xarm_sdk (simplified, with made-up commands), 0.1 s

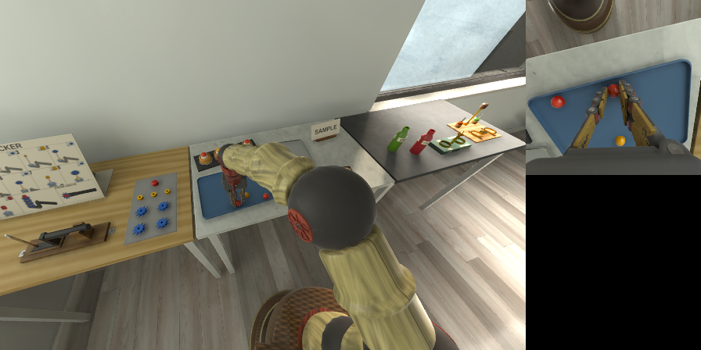R 465 368 37, 0 1 -100, -26 97 1, 25. Base. Camera 52 205 728, 64 8 -77, 13 -99 0
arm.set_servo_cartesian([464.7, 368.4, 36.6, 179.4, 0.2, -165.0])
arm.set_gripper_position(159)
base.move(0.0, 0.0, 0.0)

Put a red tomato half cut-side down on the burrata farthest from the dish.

arm.set_servo_cartesian([464.6, 369.2, 39.0, 179.4, 0.1, -165.0])
arm.set_gripper_position(150)
base.move(-0.1, 0.0, 0.0)
